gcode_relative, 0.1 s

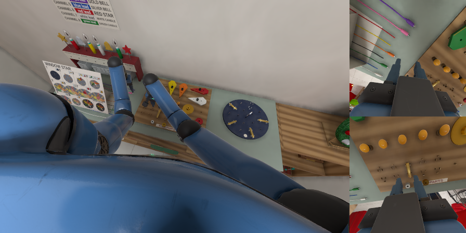R 475 248 120, 0 0 -100, 0 -100 0, 32. L 538 478 119, -1 0 -100, 41 -91 -1, 38. Base. Camera 92 18 805, 44 12 -89, 27 -96 0

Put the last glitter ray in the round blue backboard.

T1 G91 G1 X-0.3 Y-0.3 Z-8.6
T2 G91 G1 X0.4 Y-0.1 Z-8.6
